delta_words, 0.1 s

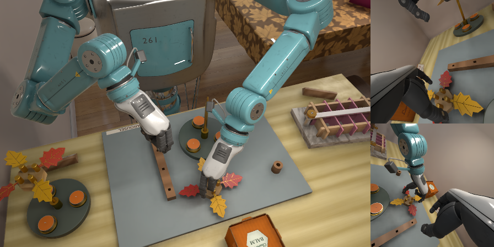R -69 511 350, 0 100 0, 73 0 -69, 20, tips 15 22 125, 16 71 125, 6 44 74. L 65 645 324, -1 100 0, 49 0 87, 52, tips 15 -1 125, 15 -92 125, 7 -44 74. Base. Camera 715, 0 78 62, 100 1 0

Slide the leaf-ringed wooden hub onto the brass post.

R right 0 close 1t500499500i500500500m500499500 L down 4 close 2t500498500i500503500m500500500 B500500500
